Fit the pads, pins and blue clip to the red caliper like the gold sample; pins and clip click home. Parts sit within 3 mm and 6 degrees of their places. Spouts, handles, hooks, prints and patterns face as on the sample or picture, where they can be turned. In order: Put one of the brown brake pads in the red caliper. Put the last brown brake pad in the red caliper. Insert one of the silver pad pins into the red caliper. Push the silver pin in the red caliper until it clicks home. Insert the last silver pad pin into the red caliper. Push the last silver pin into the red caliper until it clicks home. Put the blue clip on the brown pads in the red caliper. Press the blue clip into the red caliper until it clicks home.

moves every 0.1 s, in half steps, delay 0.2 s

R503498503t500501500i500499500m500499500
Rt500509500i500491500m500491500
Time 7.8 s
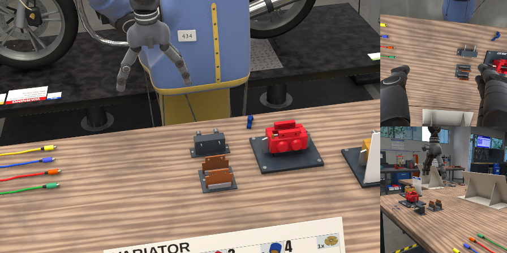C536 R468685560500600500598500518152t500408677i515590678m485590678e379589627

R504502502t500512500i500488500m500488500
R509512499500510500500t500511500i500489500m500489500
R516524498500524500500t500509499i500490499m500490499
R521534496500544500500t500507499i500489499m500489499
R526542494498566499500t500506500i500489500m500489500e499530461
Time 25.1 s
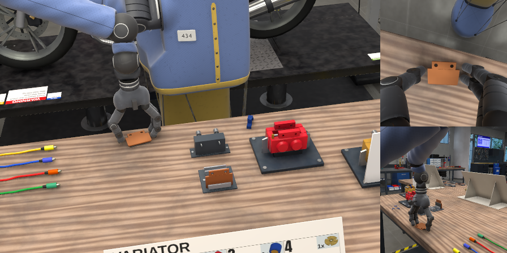C536 R446751591500600500594500533081t500447677i515551678m485551678e348627616

Ri500495496
Rt500499500i500495494m500500501
Ri500495492
Ri500495493
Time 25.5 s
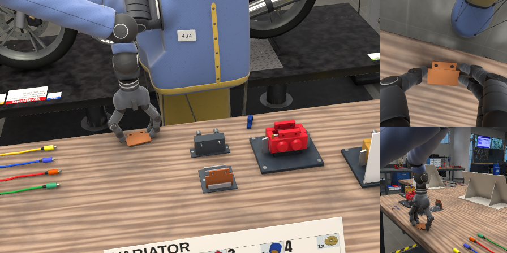C536 R446752591500600500594500533071t500452674i515545676m485546675e348627616

Ri500496492
Ri500496493
Ri500496493
Ri500495495
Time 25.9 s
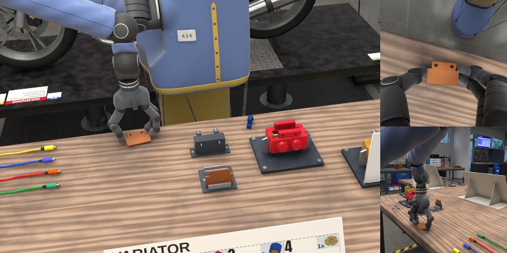C536 R446751591500600500594500533070t500450676i515538666m485547678e348627616

Ri500495498
hold
Ri500495500
Ri500495500
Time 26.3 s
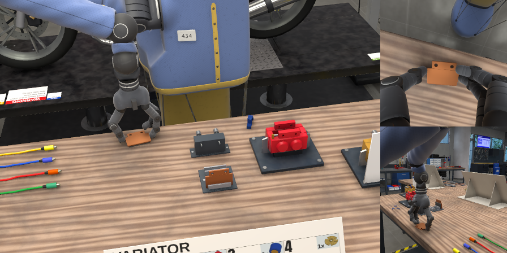C536 R446751591500600500594500533067t500450676i515532660m485547678e347627616

Rt500499500i500495500
Ri500495500
Ri500495500
Rt500498500i500495500
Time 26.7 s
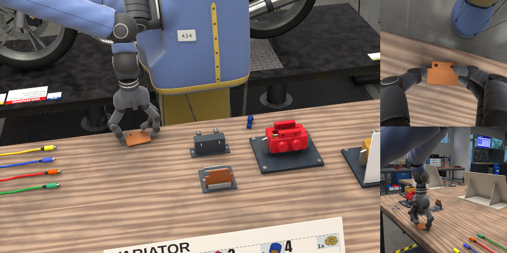C536 R446751591500600500594500533065t500450676i515527660m485547678e347627616

Ri500495500
Rt500489500i500495500
Ri500495500
Ri500495500
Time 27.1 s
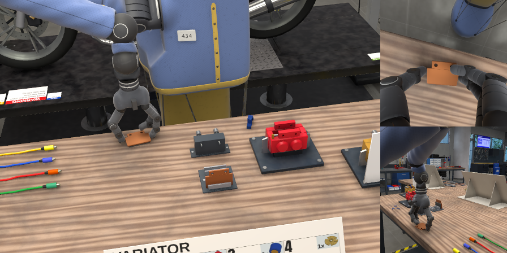C536 R446751591500600500594500533063t500448676i515522660m485547678e347627616

Rt500495500i500495500
Ri500495500
Ri500495500
Rt500498500i500495500
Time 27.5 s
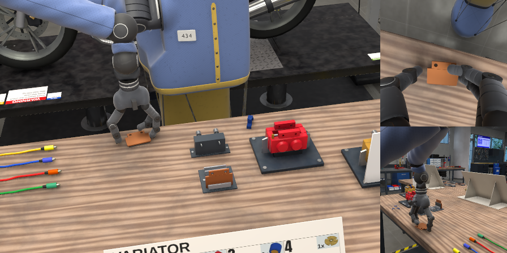C536 R446751591500600500594500533071t500438676i515516660m485547678e347627616

Ri500495500
Ri500495500
Rt500503500i500500499m500497500
Rt500508501i500499499m500494500
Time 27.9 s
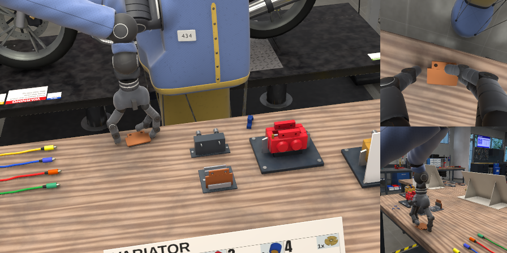C536 R446751591500600500594500533070t500436676i515509660m485547678e347627616

Rt500510501i500498498m500492500
Rt500508500
Rm500495499
Rt500503500m500497499
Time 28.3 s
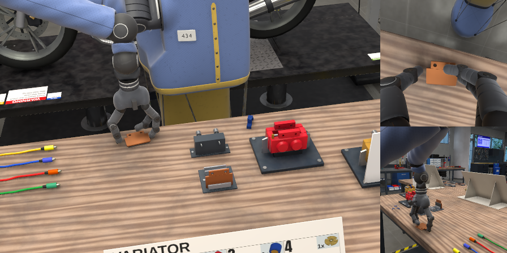C536 R446751591500600500594500533061t500442677i515508659m485544678e347627616

Ri500499500m500496498
R503500503t500503500i500498500m500496497
R503502503t500506500i500496500m500494493
Ri500496499m500495493
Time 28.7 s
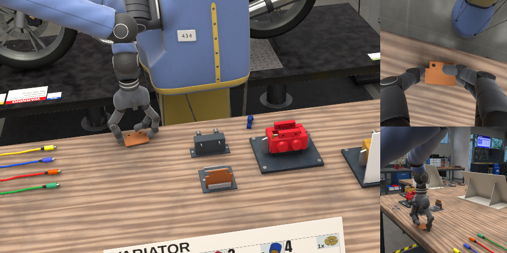C536 R446752591500600500594500533056t500445677i515506658m485541677e348627616

Rt500507499i500496499m500495494
Rt500504500i500498501m500499496
Ri500498501m500498496
Rt500504500i500498501m500497496
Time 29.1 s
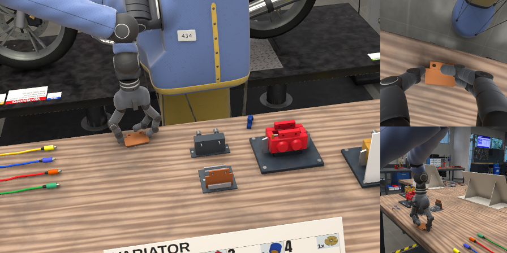C536 R446752591499600499594501533050t500447677i515502658m485537670e348627615

R503502503m500496497
Rt500506499i500502499
Rt500506500m500498499
Rt500506500
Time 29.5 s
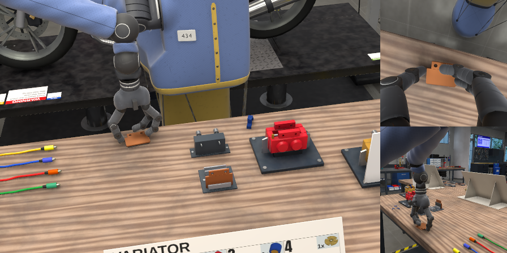C536 R446752591499600499594501533047t500447676i515500659m485535666e349627615

Ri500501500
hold
hold
hold
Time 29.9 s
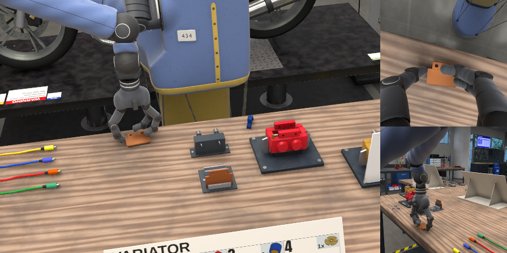C536 R445752591499600499594502533044t500451676i515502658m485534665e349626615

Rt500501501
Ri500507505m500503503
Rt500492502i500529516m500510507
Rt500489501i500543518m500522512
Rt500484500i500544513m500524510
R501506503t500492499i500535507m500524509
Rt500497499i500533503m500518506
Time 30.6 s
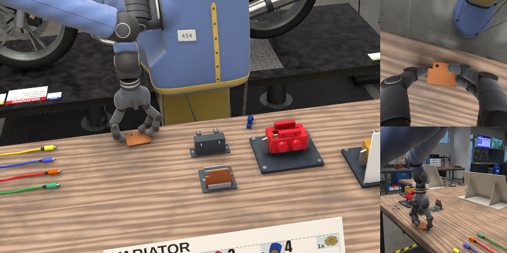C536 R446751591499600499594501533063t500445677i515522670m485540670e349626615

Rt500502499i500531501m500509503
R501514503i500527500
R500510504i500520500m500493502
R500506504i500510501m500488503
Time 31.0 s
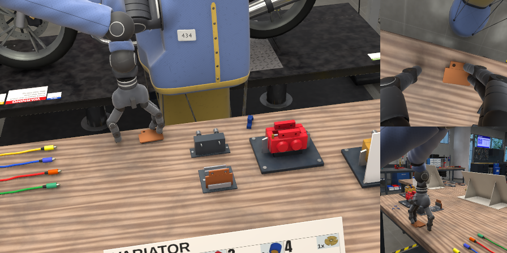C536 R446750590504600501594496533109t500437677i515563676m485575678e344629618

R499496502498504510500i500498501m500484502
R501486498498506510500i500487502m500481503e524474495
R501480492499506508500i500485501m500483501e522474499
R505476487498506506500i500488501m500490500
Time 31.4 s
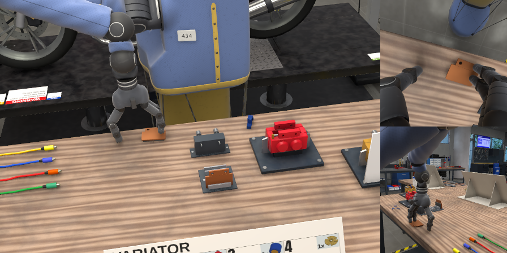C536 R446750590503600500595497533113t500439677i515577677m485572678e345629618

R505480489i500494500m500500499
R503488493499502502500i500497500m500504499
Rm500505499
R502496501
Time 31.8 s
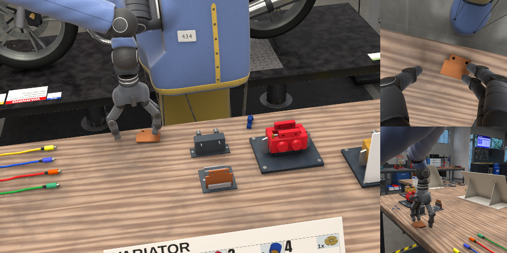C536 R446746588500600499596500529098t500438677i515562678m485555679e348624618

hold
hold
hold
Rt500497501i500502501m500503501
Rt500489502i500511501m500511501
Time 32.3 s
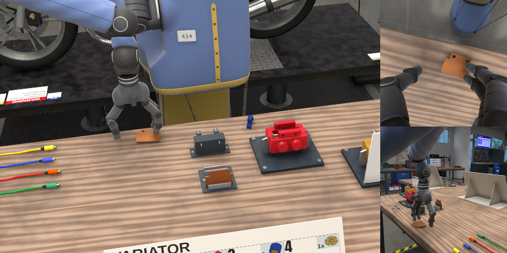C536 R446745587500600500596500528100t500438677i515561678m485560678e349624618

Rt500479502i500521501m500521501
Rt500475500i500523500m500523500
Rt500481498i500514500m500515500
Ri500510499m500511499
Ri500505499m500505499
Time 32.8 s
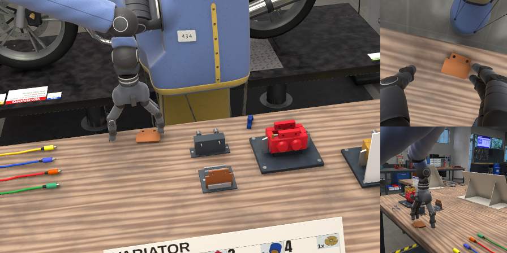C536 R446745587500600500596500528147t500414679i515584679m485583679e349624618

hold
Rt500501499i500500499m500499499
R505498504500504500500t500510500i500491500m500490500
R511498505500508500500t500512500i500488500m500489500
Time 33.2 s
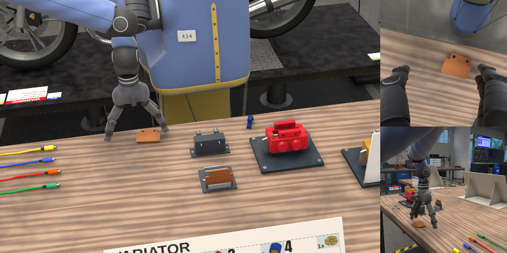C536 R446745587500600500596500528152t500408677i515590678m485590679e349624618

R517500507500514500500t500511500i500489500m500489500
R525500508500520500500t500508499i500490499m500490499
R528502510500524500500t500506499i500489499m500490499
R528502510500524500500t500506500i500489500m500490500e520494484
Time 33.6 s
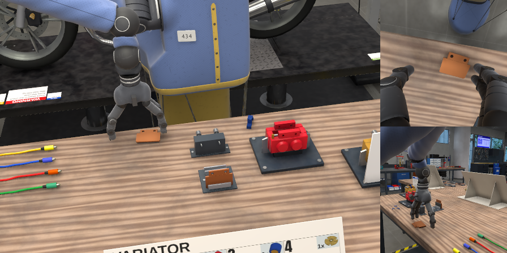C536 R448746587500600500597500523135t500420677i515578679m485578679e350623616

R525502508500522500500t500506500i500488500m500488500
R520502509500518500500t500507500i500487500m500488500
R515504506498510499500t500508500i500489500m500488500
R507502505498504499500t500508500i500495500m500495500
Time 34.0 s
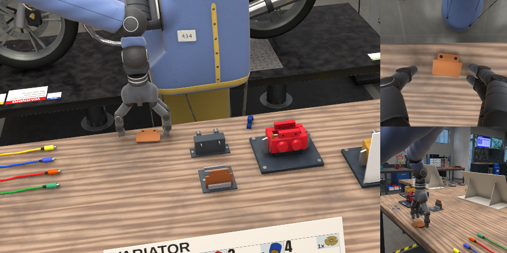C536 R453747589499600500600501506115t500428677i515565678m485566678e356621613

R501502503t500509500i500497500m500496500
R501502503t500509500
Rt500499500i500497500m500497500
Rt500498500i500499500m500499500
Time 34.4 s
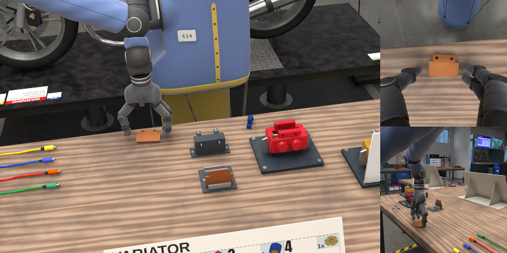C536 R455748589500600499600500501094t500439677i515555678m485556678e357621611

Rt500503500
R501498503t500505500i500497500m500497500
Rt500502500i500500501m500500499
Rt500501500i500499500m500499500
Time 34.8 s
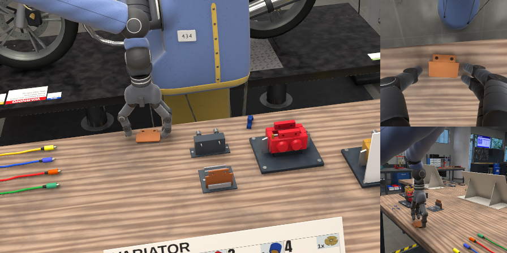C536 R455748589500600499600500501092t500439677i515554678m485554678e357621611

Rt500502500i500501500m500501500
Rt500502500
Ri500501500
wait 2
R504502502t500501500i500499500m500499500
R504506502t500504500i500497500m500497500
R504512502t500502500i500499500m500499500
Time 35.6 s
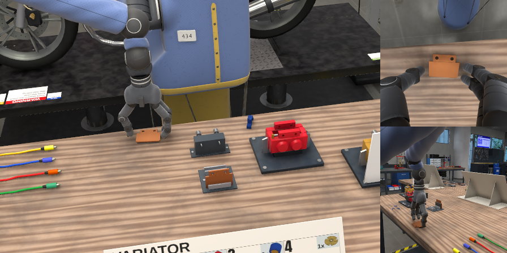C536 R455748589500600499600500501087t500444677i515554678m485553678e357622611

R502514501t500503500i500497500m500497500e491530485
R502512501500500500500t500499500i500500499m500500501e485538483
R502508501t500499500i500500499m500501500e486536487
R501504503t500499500i500501500m500501500
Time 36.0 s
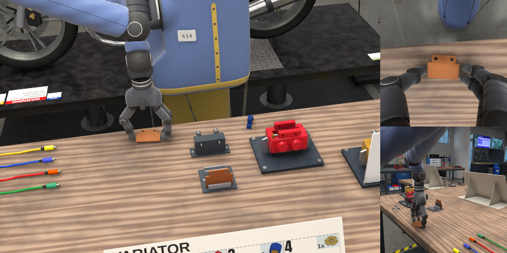C536 R455751589500600499600500501083t500447677i515552678m485552678e357624609

Rm500501500
hold
hold
Rt500505500i500495501m500495501
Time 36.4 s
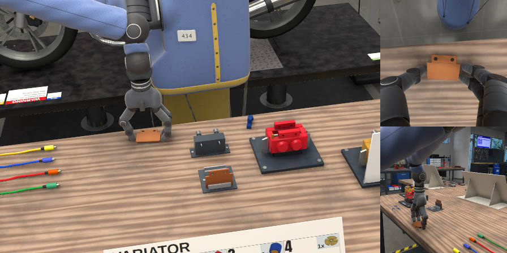C536 R455752589501600499600499501083t500446677i515552677m485551678e355628608

hold
hold
Rt500505500i500495500m500495500
Rt500505500i500495500m500495500
Rt500505500i500499500m500499500
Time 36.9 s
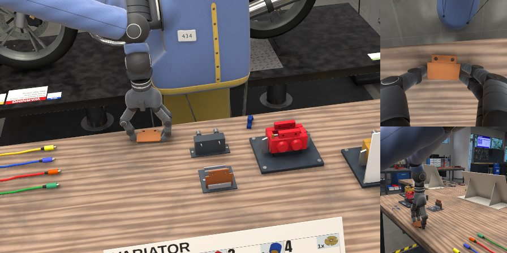C536 R455751589501600499600499501076t500450677i515550678m485550678e355628608

Rt500501500i500499500
Rt500505500i500495500m500495500
Rt500509499i500491500m500491500
Rt500512498i500489499m500489499
hold
Rt500512498i500488499m500488499
hold
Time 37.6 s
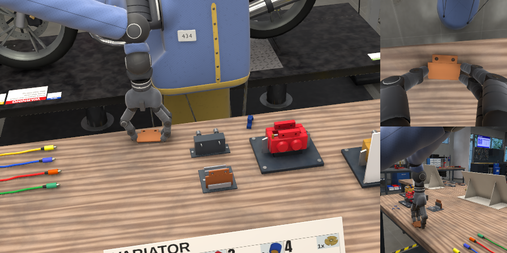C536 R455751589501600499600499501071t500454676i515548678m485548678e355628608

hold
R501500503
R501496503
R501492503
R501486503
R503484503
R503488503t500509499
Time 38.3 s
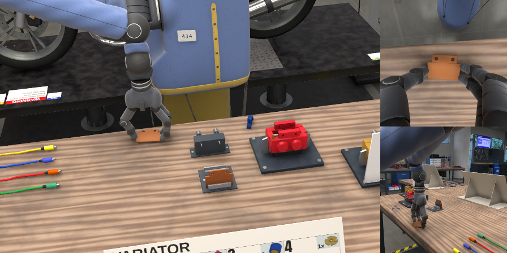C536 R455751589500600500600500501069t500455676i515546678m485546678e355627608

R501492503t500508499i500493499m500493499
Rt500508499i500493499m500493499
Rt500497502i500501501m500501501
Rt500500502i500498501m500498501
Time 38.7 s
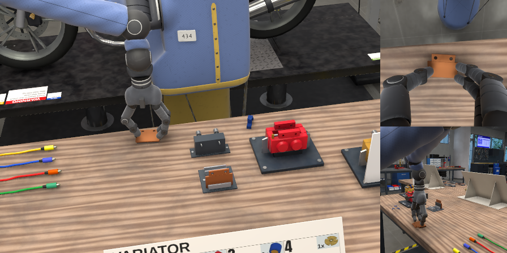C536 R455749589500600499600500501047t500466675i515536677m485536677e355626609

Rt500501502i500498501m500498501
hold
Rt500504500i500496500m500496500
Rt500505500i500496500m500496500
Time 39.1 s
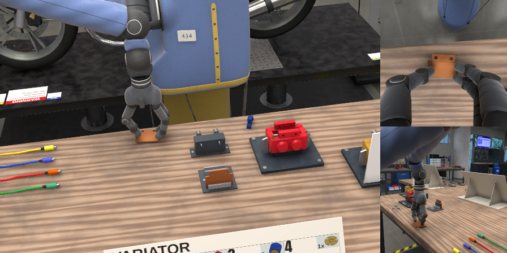C536 R455749589500600499600500501040t500469676i515532678m485532678e355626609

Rm500496500
Rt500504500i500496500m500496500
Rt500504500i500496500m500496500
Rt500504500m500496500
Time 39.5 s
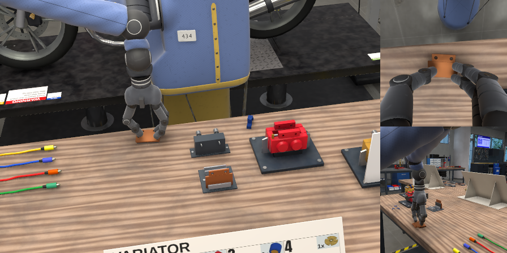C536 R455749589500600499600500501031t500474676i515528678m485528678e355626609

Rt500504500i500496500m500496500
Rt500504500m500496500
Rt500504500i500496500m500496500
Rt500504500i500496500m500496500
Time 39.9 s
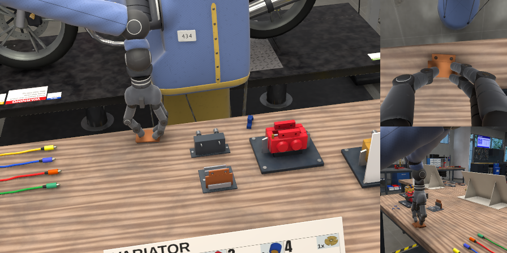C536 R455749589500600499600500501021t500479676i515523677m485523678e355626609

Rt500504500m500496500
Rt500504500i500496500m500496500
Rt500504500m500496500
Rt500504500i500496500m500496500
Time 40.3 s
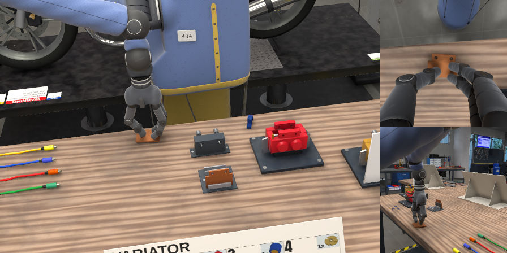C536 R455749589500600499600500501013t500483676i515520677m485519678e355626609

Rt500504500i500496500m500496500
Rt500504500m500496500
Rt500504500i500496500m500496500
Ri500496500m500496500
